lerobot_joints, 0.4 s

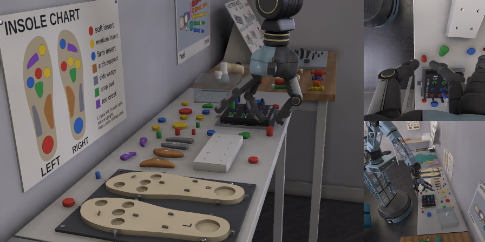R joints 18 43 5 110 -5 26 -31, 676 -139 855, 4 2 -100, 93 37 4, 25, tips 0 -25 176, 30 125 157, 0 23 178, -30 124 157. Torso joints 542. Base. Camera 154 814 1210, 61 -72 -32, -77 -64 -3
{"j1.pos": 17.7, "j2.pos": 42.8, "j3.pos": 5.5, "j4.pos": 109.7, "j5.pos": -4.9, "j6.pos": 25.8, "j7.pos": -31.4, "grip.pos": 16, "thumb_x.pos": 0.0, "thumb_y.pos": -25.0, "thumb_z.pos": 176.2, "index_x.pos": 30.3, "index_y.pos": 124.6, "index_z.pos": 157.0, "middle_x.pos": 0.0, "middle_y.pos": 22.8, "middle_z.pos": 178.3, "ring_x.pos": -30.3, "ring_y.pos": 124.0, "ring_z.pos": 157.4, "t1.pos": 542.4, "forward.pos": 0.0, "left.pos": 0.0, "turn_left.pos": 0.0}

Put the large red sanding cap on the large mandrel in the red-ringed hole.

{"j1.pos": 17.7, "j2.pos": 44.6, "j3.pos": 5.3, "j4.pos": 109.4, "j5.pos": -5.1, "j6.pos": 24.3, "j7.pos": -31.3, "grip.pos": 10, "thumb_x.pos": 0.0, "thumb_y.pos": -19.0, "thumb_z.pos": 176.2, "index_x.pos": 30.3, "index_y.pos": 123.7, "index_z.pos": 157.6, "middle_x.pos": 0.0, "middle_y.pos": 16.8, "middle_z.pos": 178.3, "ring_x.pos": -30.3, "ring_y.pos": 124.3, "ring_z.pos": 157.2, "t1.pos": 542.4, "forward.pos": 0.0, "left.pos": 0.0, "turn_left.pos": 0.0}
